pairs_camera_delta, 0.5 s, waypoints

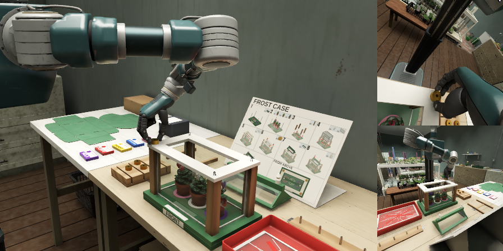R -107 39 1025, 0 95 31, -94 10 -32, 17, tips 11 30 124, 23 64 125, 6 60 124, -10 43 56, -22 42 51. Base. Camera 565, 1 -95 -30

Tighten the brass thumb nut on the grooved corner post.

position x=+2 y=+3 z=-6 rotation rx=-0.4 ry=+56.0 rz=+18.3 grip=-15 thumb thumb_x=+7 thumb_y=+9 thumb_z=-2 index index_x=+0 index_y=-2 index_z=+0 middle middle_x=+0 middle_y=-2 middle_z=-1 ring ring_x=+0 ring_y=+0 ring_z=+0 little little_x=+1 little_y=-1 little_z=+1 | base forward=+0 left=+0 turn_left=+0.0
